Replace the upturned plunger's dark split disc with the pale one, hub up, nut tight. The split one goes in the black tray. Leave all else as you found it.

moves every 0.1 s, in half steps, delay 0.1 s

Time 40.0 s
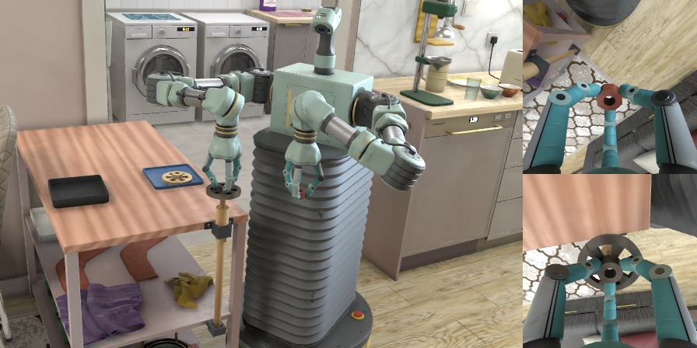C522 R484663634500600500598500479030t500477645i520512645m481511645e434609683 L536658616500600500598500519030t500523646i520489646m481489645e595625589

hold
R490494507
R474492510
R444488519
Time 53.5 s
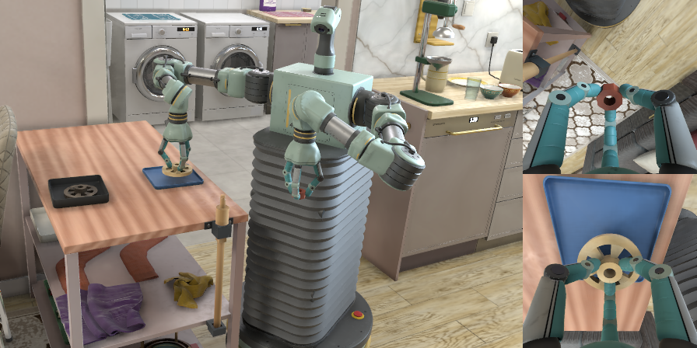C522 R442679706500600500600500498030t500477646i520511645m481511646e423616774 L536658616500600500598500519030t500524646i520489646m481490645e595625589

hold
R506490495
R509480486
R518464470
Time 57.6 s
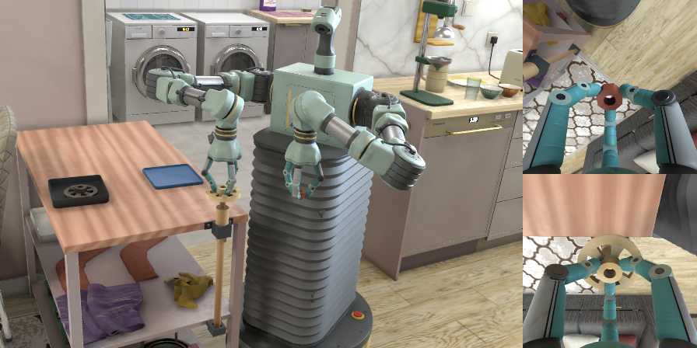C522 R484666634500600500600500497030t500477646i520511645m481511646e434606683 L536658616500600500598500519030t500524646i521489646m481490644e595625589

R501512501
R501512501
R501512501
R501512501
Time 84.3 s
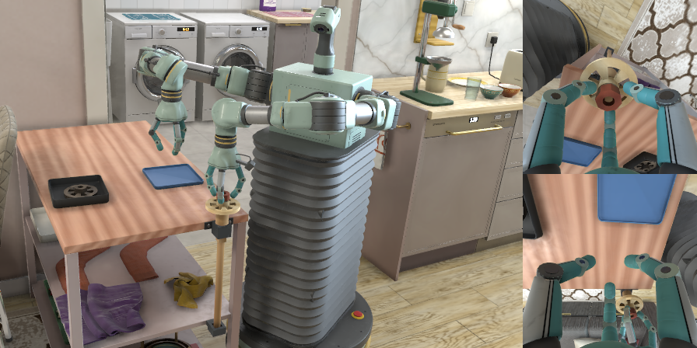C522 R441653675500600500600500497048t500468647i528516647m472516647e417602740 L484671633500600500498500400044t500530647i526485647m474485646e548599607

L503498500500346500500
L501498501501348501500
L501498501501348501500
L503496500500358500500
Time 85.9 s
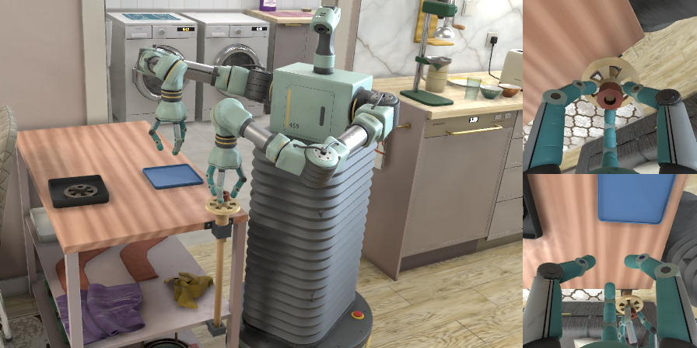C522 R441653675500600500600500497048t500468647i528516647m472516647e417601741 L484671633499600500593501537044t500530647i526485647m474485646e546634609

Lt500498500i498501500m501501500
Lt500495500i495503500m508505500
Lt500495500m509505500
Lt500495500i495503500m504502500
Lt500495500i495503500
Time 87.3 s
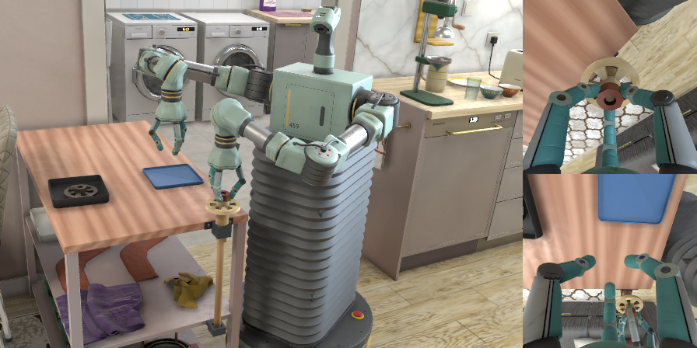C522 R441653675500600500600500497048t500468647i528516647m472516647e417601741 L484671633500600500600500506030t500523646i519488646m481489646e547629607

L503496500500652500500t500473485i468521476m533520475
L503496500500656500500t500470482i465523471m536522470
L503496500500656500500t500468481i463524469m538523468
L503496500500656500500
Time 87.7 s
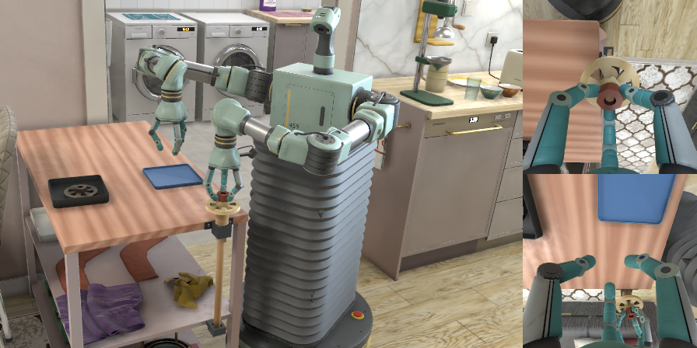C522 R441653675500600500600500497048t500468647i528516647m472516647e417601740 L484671633500600500574500432029t500523646i519488646m482489646e548622605

L504496499500656500500
L504496499500656500500
L504496499500658500500
L503496497499658501500
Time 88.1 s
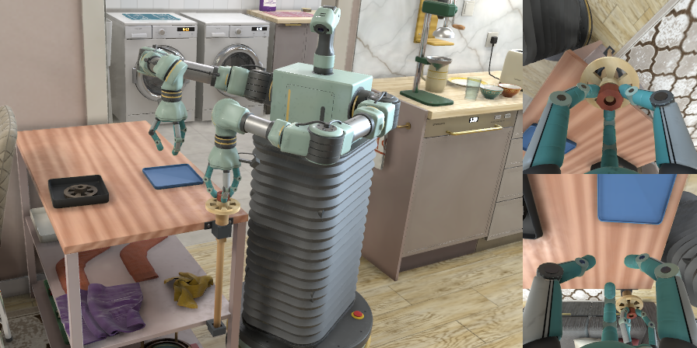C522 R441653675500600500600500497048t500468647i528516647m472516647e417601740 L484671634500600500510500401029t500522646i519487646m482489646e548617605

L503496497499658501500
L503496497499656501500e496468504
L503496497499656501500
L501496499497656500500
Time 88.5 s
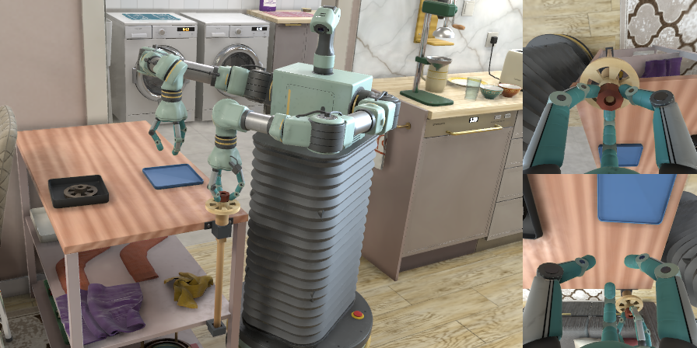C522 R441653675500600500600500497048t500468647i528516647m472516647e417601740 L484671634500600500426500433029t500523646i519487646m482489646e548610605

L501496499499658501500
L501496499499658501500
L501496499500658500500
L501496499499658501500
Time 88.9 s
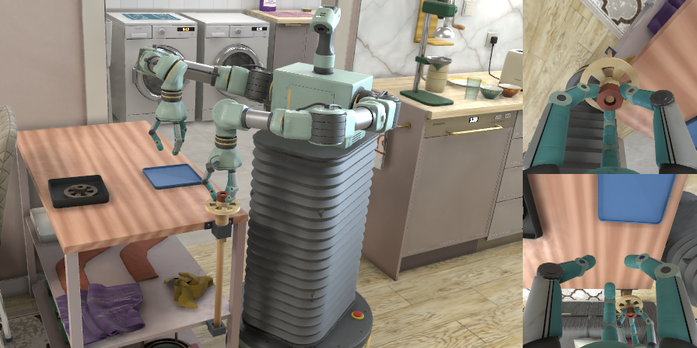C522 R441653675500600500600500497048t500468647i528516647m472516647e417601740 L484671634500600500400500499029t500523646i519487646m482489646e548606605

L501496499499658501500e495478507
L500496500499658501500
L500496500499658501500
L500496500499658501500
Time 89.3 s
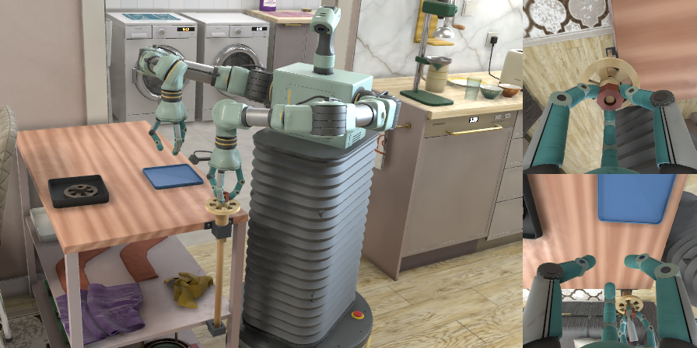C522 R441653675500600500600500497048t500468647i528516647m472516647e417602740 L484672633500600500432500573029t500523646i519487646m482489646e548601606

L500496500499656501500
L500496500499656501500
L501496501499656501500t500468480i465525469
L501496501499650501500
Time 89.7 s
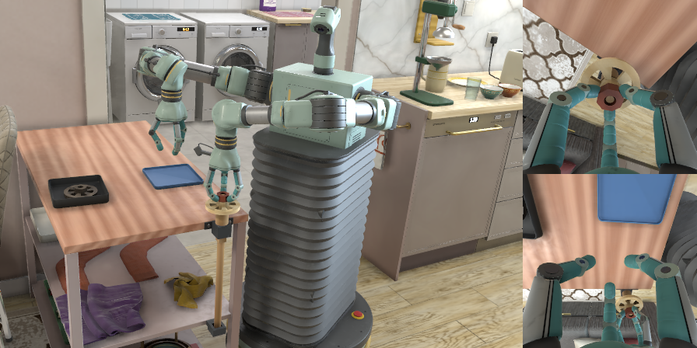C522 R441653675500600500600500497048t500468647i528516647m472516647e417602740 L484672633500600500508500600029t500523646i519488646m482489646e548598607

L501496501500640500500
L501496501499620499500
L501496501500602500500t500471483i467523474m534522473
L503496500499584501500t500477488i474520481m528518481
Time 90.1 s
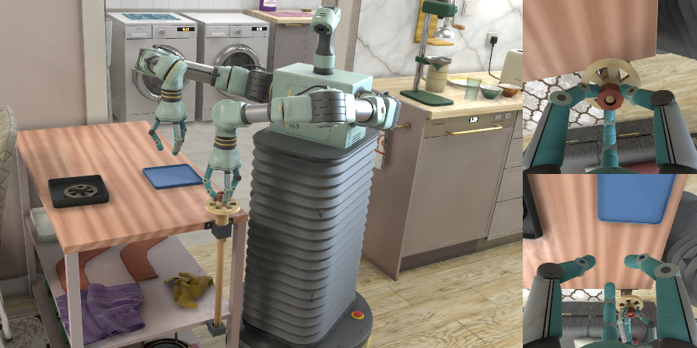C522 R441653675500600500600500497048t500468647i528516647m472516647e417602741 L484672633500600500579500562029t500523646i519488646m482489646e547594609

L503496500499570501500
L503496500500558500500
L503496500500550500500t500474486i471521479m531518478e497506500
L503496500500542500500t500470483i468523474m535520474
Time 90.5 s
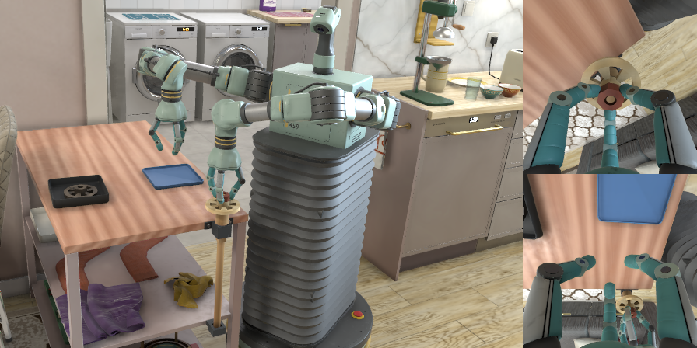C522 R441653675500600500600500497048t500468647i528516647m472516647e417602741 L484672633500600500595500532029t500524646i519488646m481490646e547594609

L503496500500538500500t500467480i466525470m538521469e494480511
L504496499500528500500i466526470m539520469e492464518
L504496499499518501500i468527470m540520468
Li469528471m541519468
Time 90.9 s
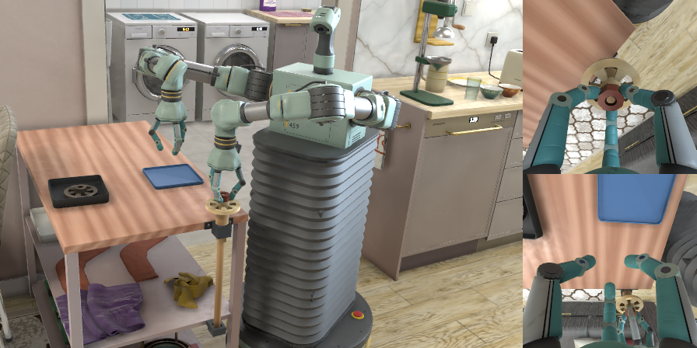C522 R441653675500600500600500497048t500468647i528516647m472516647e417601740 L484672634500600500599500512029t500524646i516486645m480492646e547592610

hold
hold
Lt499467480i470529471m541518469
L503498500500500500500
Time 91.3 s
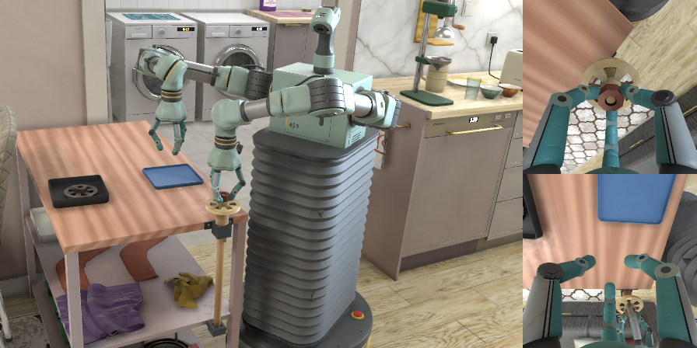C522 R441653675500600500600500497048t500468647i528516647m472516647e417601740 L484672634500600500600500509029t500523646i516486645m480492646e547589611

hold
Lt499467480i470530471m542518468
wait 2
Lt499482492i481516488m524510488
Lt500499500i499500500m501500500
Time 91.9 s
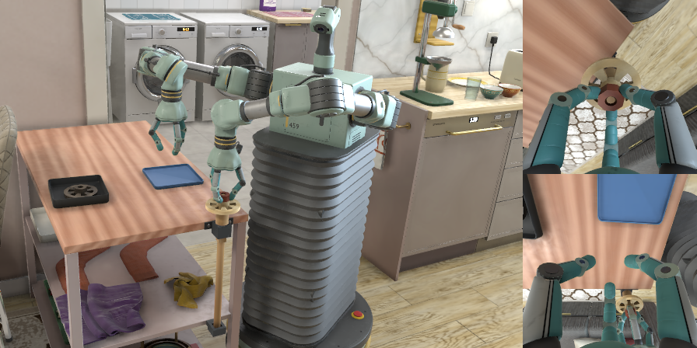C522 R441653675500600500600500497048t500468647i528516647m472516647e417601740 L483672634500600500600500510029t500524646i517487645m480491646e546589611

Lt500502500i501499500m499499500
Lt500503500i502499500m499499500
Lt500503499i503500499m498499499
Lt500508500i509498500m493495500
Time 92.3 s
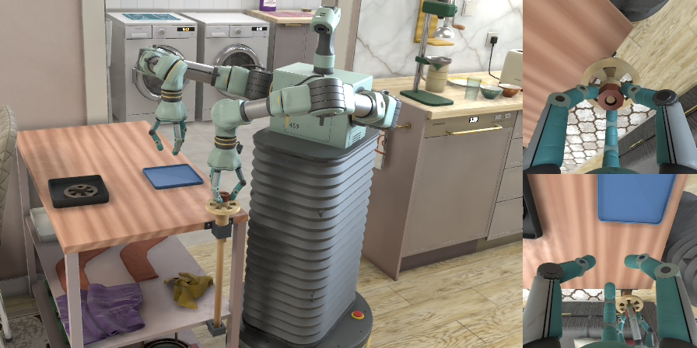C522 R441653675500600500600500497048t500468647i528516647m472516647e417601740 L484672634500600500600500509035t500527646i519484646m477490647e546589611

Lt500510500i513497500m491493500
Lt500507501
Li506499500m497496500
Lm499498500
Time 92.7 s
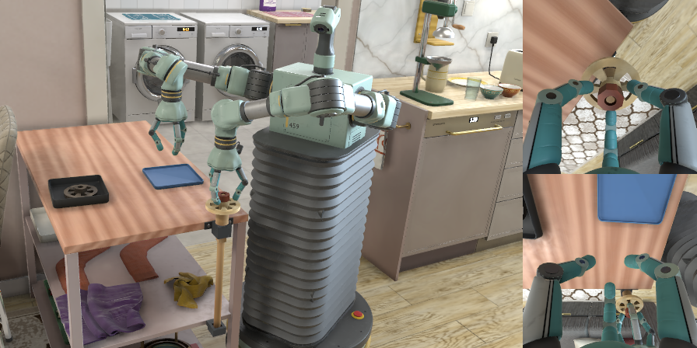C522 R441653675500600500600500497048t500468647i528516647m472516647e417601740 L484672634500600500600500509055t500536647i530482646m469484646e546589611

L503492500500498500500
L504484502500494500500m500499500
L504468502500488500500
L504450502500480500500
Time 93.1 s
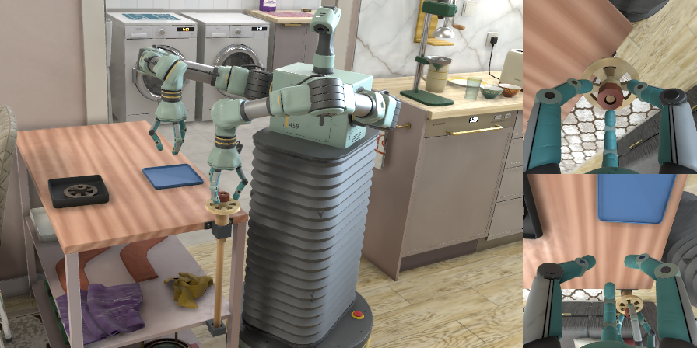C522 R441653675500600500600500497048t500468647i528516647m472516647e417601741 L484671634500600500599500510056t500536647i531482646m469483646e546589611

L507430499500472500500
L517412495500464500500
L529408490500462500500
L540414488501462501500
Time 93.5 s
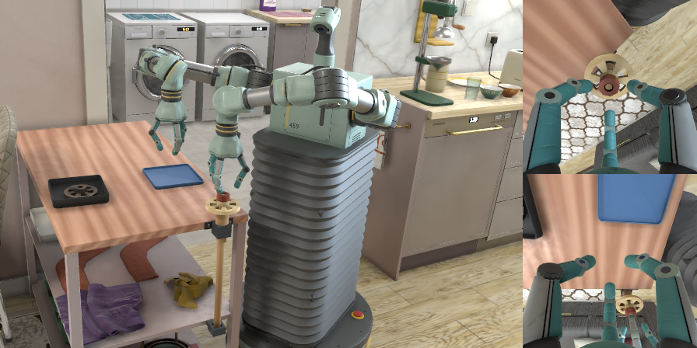C522 R441653675500600500600500497048t500468647i528516647m472516647e417601741 L485661633500600500597500525056t500536647i531482646m469483646e549583612

L540432488501470501500
L534450490500476500500
L524468494
L514482498500492500500
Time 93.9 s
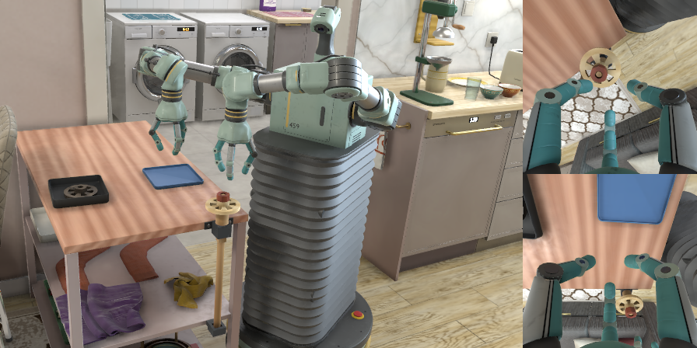C522 R441653675500600500600500497048t500468647i528516647m472516647e417601740 L490650631499600500592500540056t500536647i531482646m469483646e556576611

hold
L503496500
hold
hold
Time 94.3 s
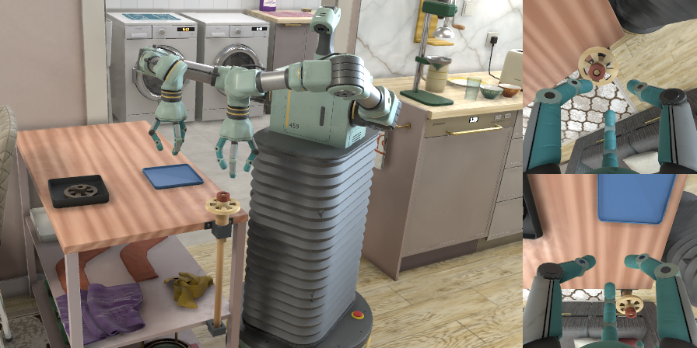C522 R441653675500600500600500497048t500468647i528516647m472516647e417601741 L491649631500600500591500542056t500536647i531482646m469483646e557575610

hold
hold
hold
hold
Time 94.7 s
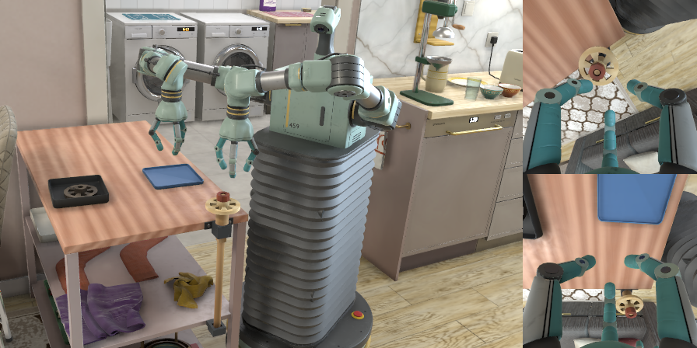C522 R441653675500600500600500497048t500468647i528516647m472516647e417601741 L491649631500600500591500542056t500536647i531482646m469483646e557575611

hold
hold
hold
hold
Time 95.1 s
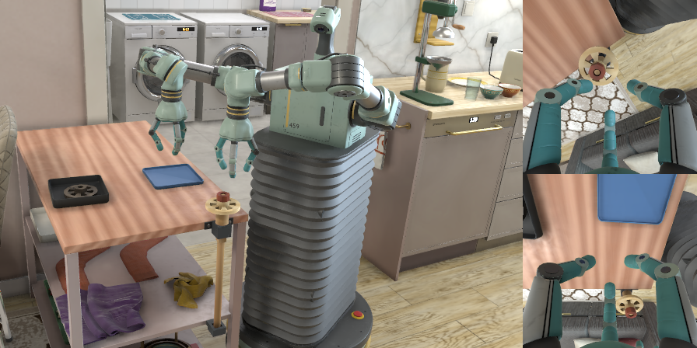C522 R441653675500600500600500497048t500468647i528516647m472516647e417601741 L491649631500600500591500542056t500536647i531482646m469483646e557575611

done
